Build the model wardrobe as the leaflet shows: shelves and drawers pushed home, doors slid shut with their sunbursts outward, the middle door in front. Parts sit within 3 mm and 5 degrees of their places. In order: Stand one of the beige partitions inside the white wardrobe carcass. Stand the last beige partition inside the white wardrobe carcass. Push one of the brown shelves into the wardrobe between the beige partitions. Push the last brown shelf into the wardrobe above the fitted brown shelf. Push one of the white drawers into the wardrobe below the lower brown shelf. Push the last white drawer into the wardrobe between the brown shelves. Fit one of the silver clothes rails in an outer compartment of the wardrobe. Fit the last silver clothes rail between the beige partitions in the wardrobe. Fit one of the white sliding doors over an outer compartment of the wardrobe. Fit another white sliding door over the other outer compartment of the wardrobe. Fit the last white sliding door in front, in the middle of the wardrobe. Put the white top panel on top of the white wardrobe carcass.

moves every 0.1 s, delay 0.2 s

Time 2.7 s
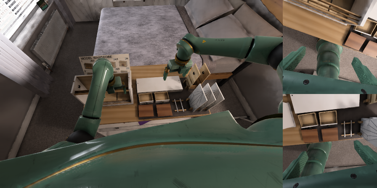C561 R549631349500600500598500520110e604553308 L461641325500600499598500520110e446605257 E488561

hold
R499499499
R497499498499502502500
R493498497499504504500
R490498495498507506500
R485496493497509509500 L500499499
R480493492495512512500e503502497
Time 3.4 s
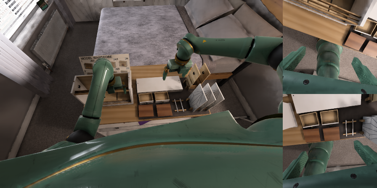C561 R548631348497600499598503517110e605553308 L462641325500600499598500520110e446605257 E488561

R476491491493515514500e504500497
R473487490492519516500e505503495
R469483490490521518500e507504493
R467477491488524520500e507503493
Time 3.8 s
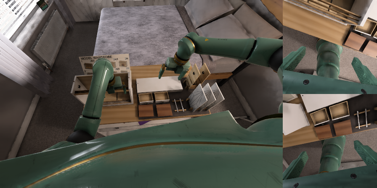C561 R540628345480598495598520499110e606554307 L462641325500600499598500520110e446605257 E488561

R466471492485526522500e508504492
R465464495482528524500e508504491
R466458498479530525500e509504490
R470451503475532526500e510504489
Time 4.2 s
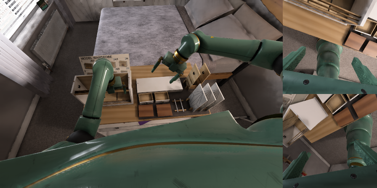C561 R526619342451587491582542462110e609555304 L462641325500600499598500520110e446605257 E488561

R474445507471533527500e510504489
R480439512467533529500e510503488
R486435517464532530500
R495433522461532531500
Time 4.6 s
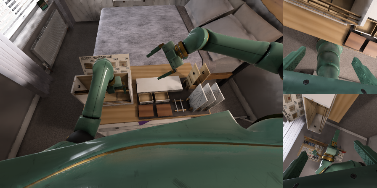C561 R513599343420559495537542417110e612557300 L462641325500600499598500520110e447605257 E488561

R504432525457530533500
R513434528455528534500
R521438531453526535500
R528442532452523537500
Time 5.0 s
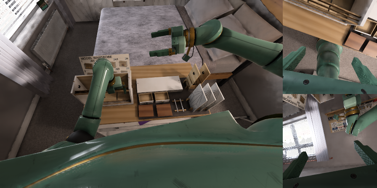C561 R511571352403520514484492402110e617558294 L462641325500600499598500520110e446605257 E488561

R534449531451520538500
R539458531450518539500
R541466528450516540500
R541475523450514540500
